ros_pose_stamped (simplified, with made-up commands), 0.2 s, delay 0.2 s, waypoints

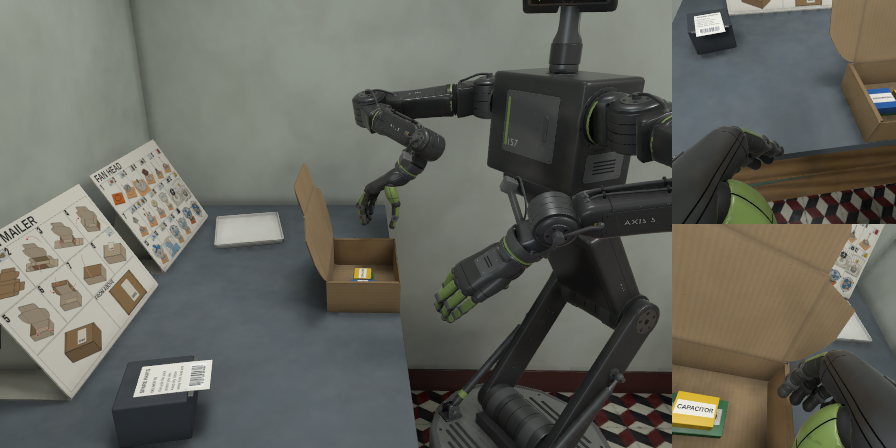R 394 -156 142, 9 10 -99, 67 -74 -1, 56, tips 15 11 124, 21 82 125, 4 83 125, -12 83 121, -27 85 109. L 412 249 149, -32 -45 -83, -94 25 23, 96, tips 15 13 123, 21 -105 124, 4 -106 125, -12 -107 122, -28 -104 102. Base. Camera 942 921 605, -35 -86 -36, -92 38 -2
right_pose: {position: {x: 0.3936, y: -0.1565, z: 0.1419}, orientation: {x: -0.930, y: -0.360, z: -0.062, w: 0.028}}
right_gripper: {position: 0.0559}
right_thumb: {thumb_x: 0.0148, thumb_y: 0.0113, thumb_z: 0.1245}
right_index: {index_x: 0.0208, index_y: 0.0818, index_z: 0.1252}
right_middle: {middle_x: 0.0040, middle_y: 0.0826, middle_z: 0.1248}
right_ring: {ring_x: -0.0122, ring_y: 0.0826, ring_z: 0.1214}
right_little: {little_x: -0.0272, little_y: 0.0845, little_z: 0.1092}
left_pose: {position: {x: 0.4121, y: 0.2493, z: 0.1489}, orientation: {x: 0.608, y: -0.739, z: 0.076, w: 0.279}}
left_gripper: {position: 0.0960}
left_thumb: {thumb_x: 0.0151, thumb_y: 0.0125, thumb_z: 0.1228}
left_index: {index_x: 0.0210, index_y: -0.1054, index_z: 0.1243}
left_middle: {middle_x: 0.0044, middle_y: -0.1059, middle_z: 0.1248}
left_ring: {ring_x: -0.0124, ring_y: -0.1071, ring_z: 0.1216}
left_little: {little_x: -0.0279, little_y: -0.1043, little_z: 0.1022}
base: {forward: 0.0000, left: 0.0000, turn_left: 0.000}

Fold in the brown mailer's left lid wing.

right_pose: {position: {x: 0.3940, y: -0.1560, z: 0.1417}, orientation: {x: -0.930, y: -0.360, z: -0.061, w: 0.028}}
right_gripper: {position: 0.0571}
right_thumb: {thumb_x: 0.0148, thumb_y: 0.0115, thumb_z: 0.1245}
right_index: {index_x: 0.0207, index_y: 0.0820, index_z: 0.1252}
right_middle: {middle_x: 0.0040, middle_y: 0.0831, middle_z: 0.1248}
right_ring: {ring_x: -0.0131, ring_y: 0.0827, ring_z: 0.1213}
right_little: {little_x: -0.0271, little_y: 0.0841, little_z: 0.1093}
left_pose: {position: {x: 0.4126, y: 0.2498, z: 0.1486}, orientation: {x: 0.605, y: -0.743, z: 0.077, w: 0.275}}
left_thumb: {thumb_x: 0.0152, thumb_y: 0.0120, thumb_z: 0.1226}
left_index: {index_x: 0.0209, index_y: -0.1053, index_z: 0.1244}
left_middle: {middle_x: 0.0045, middle_y: -0.1062, middle_z: 0.1248}
left_little: {little_x: -0.0284, little_y: -0.1045, little_z: 0.1020}
base: {forward: 0.0128, left: 0.0576, turn_left: -0.240}
